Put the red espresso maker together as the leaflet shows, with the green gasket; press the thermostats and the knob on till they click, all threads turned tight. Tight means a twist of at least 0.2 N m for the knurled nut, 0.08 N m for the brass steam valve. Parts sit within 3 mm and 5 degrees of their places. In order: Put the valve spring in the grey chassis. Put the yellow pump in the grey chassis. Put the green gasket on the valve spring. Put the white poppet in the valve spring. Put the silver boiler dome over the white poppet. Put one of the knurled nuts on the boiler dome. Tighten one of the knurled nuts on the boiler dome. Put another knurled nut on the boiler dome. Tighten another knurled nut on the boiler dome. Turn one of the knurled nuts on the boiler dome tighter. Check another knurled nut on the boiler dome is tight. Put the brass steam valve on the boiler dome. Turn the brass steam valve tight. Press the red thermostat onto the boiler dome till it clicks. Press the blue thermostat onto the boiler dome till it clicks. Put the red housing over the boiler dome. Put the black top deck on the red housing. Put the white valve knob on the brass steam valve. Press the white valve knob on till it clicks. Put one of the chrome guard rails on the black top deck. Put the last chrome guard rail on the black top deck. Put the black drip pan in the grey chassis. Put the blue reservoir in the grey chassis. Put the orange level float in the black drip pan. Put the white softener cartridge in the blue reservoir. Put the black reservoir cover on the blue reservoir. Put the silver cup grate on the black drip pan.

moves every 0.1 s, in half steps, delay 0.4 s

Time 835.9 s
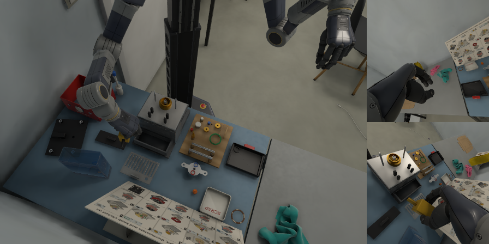C561 R457699353470595500595530497033t515523624i523571626m507571625r490543556l478542550e438667422 L617640383499597475505525597012t516466624i523440625m507439625r490460566l478461559e609667450

R530498536501464502500e472484504
R527498535500464500500e464478502
R527500535502464499500e461474499
R528500537502464499500e459470493
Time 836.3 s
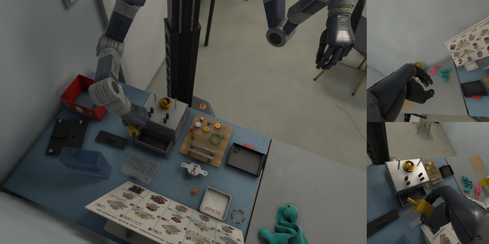C561 R464700361472595491592530524033t515523624i523571626m507571625r490543556l478542550e439668424 L617640383499597475505525597012t516466624i523440625m507439625r490460566l478461559e609667450

R528500537500464500500e459468489
R529500534500464500500e462466482
R529500534502464499500e472470479
R528502537502462499500e475470477
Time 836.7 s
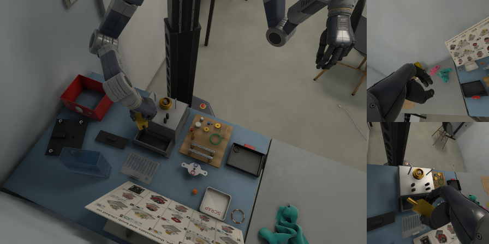C561 R470700368474595484582530549033t515523624i523571626m507571625r490543556l478542550e430662425 L617640384499597475505526597012t516466624i523440625m507439625r490460566l478461559e609667450

R528504537499462498500e484478479
R527504535500464500500
R525508532500464500500
R523516528500466500500
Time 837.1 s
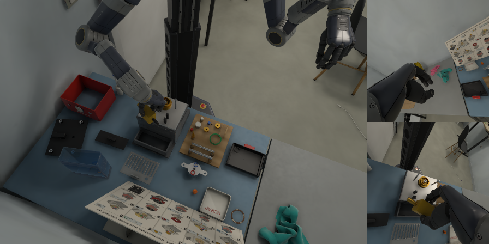C561 R478701376481595477562530573033t515523624i523571626m507571625r490543556l478542550e423655421 L617640383499597475505526597012t516466624i523440625m507439625r490460566l478461559e609667450

R514520517502480499500
R502520508
R498510504500500500500
R499500503
